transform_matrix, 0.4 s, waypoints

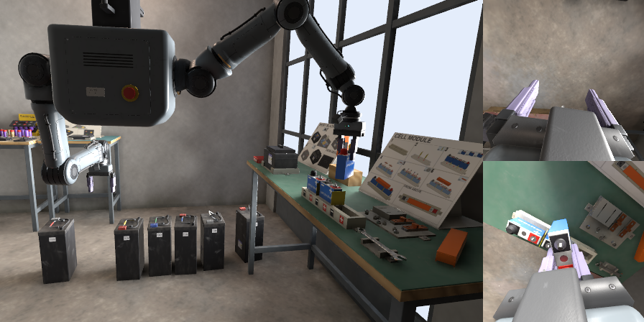R 30 -760 1014, 0 0 -100, -67 -74 0, 32. L 454 260 752, 0 0 -100, 0 -100 0, 94. Base. Camera -952 -314 1175, 98 -7 -19, -7 -100 3
right matrix: 0.743 -0.669 0.003 0.030 -0.669 -0.743 0.000 -0.760 0.002 -0.002 -1.000 1.014; gripper: 0.032
left matrix: 1.000 0.000 0.000 0.454 0.000 -1.000 0.000 0.260 0.000 0.000 -1.000 0.752; gripper: 0.094
base: 0.000 0.000 0.000

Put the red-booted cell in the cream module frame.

right matrix: 0.986 -0.168 -0.003 -0.050 -0.168 -0.986 0.000 -0.735 -0.003 0.001 -1.000 1.016; gripper: 0.000
left matrix: 1.000 0.000 0.000 0.454 0.000 -1.000 0.000 0.259 0.000 0.000 -1.000 0.751
